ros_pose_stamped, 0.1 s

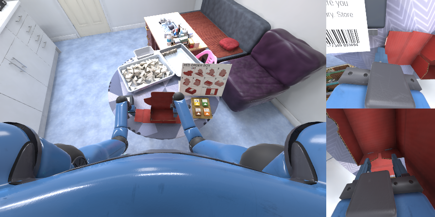R 494 -101 78, 1 -1 -100, 100 -4 1, 62. L 497 258 30, 0 -14 -99, -2 -99 14, 0. Base. Head 0 62. Camera 92 1 897, 47 0 -88, 0 -100 0
right_pose: {position: {x: 0.4938, y: -0.1014, z: 0.0779}, orientation: {x: 0.721, y: 0.693, z: 0.002, w: 0.006}}
right_gripper: {position: 0.0618}
left_pose: {position: {x: 0.4966, y: 0.2576, z: 0.0296}, orientation: {x: 0.998, y: -0.008, z: -0.002, w: 0.070}}
left_gripper: {position: 0.0000}
base: {forward: 0.0000, left: 0.0000, turn_left: 0.000}
head: {pan: -0.001, tilt: 1.082}

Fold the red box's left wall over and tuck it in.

right_pose: {position: {x: 0.4923, y: -0.1019, z: 0.0698}, orientation: {x: 0.720, y: 0.694, z: -0.002, w: 0.001}}
right_gripper: {position: 0.0623}
left_pose: {position: {x: 0.4982, y: 0.2504, z: 0.0417}, orientation: {x: 0.988, y: -0.008, z: -0.001, w: 0.153}}
left_gripper: {position: 0.0001}
base: {forward: -0.0001, left: -0.0001, turn_left: 0.000}
